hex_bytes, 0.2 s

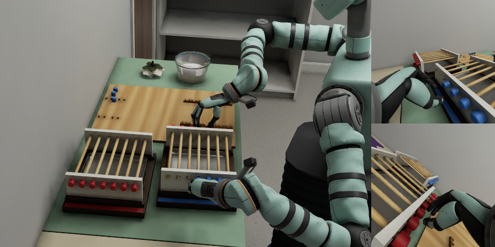R 87 801 1226, -23 96 -18, -97 -24 -2, 14, tips 13 26 105, 20 52 105, 6 53 105. L 76 797 937, 3 72 70, 99 6 -10, 11, tips 13 -23 104, 13 -57 106, 5 -36 62. Base. Camera 890, 2 54 84, 100 -4 0

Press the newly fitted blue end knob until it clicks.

800800800800800800D188008008008008008008008008008038147EC85F6D0931DC4800800800800800800800800800800800800
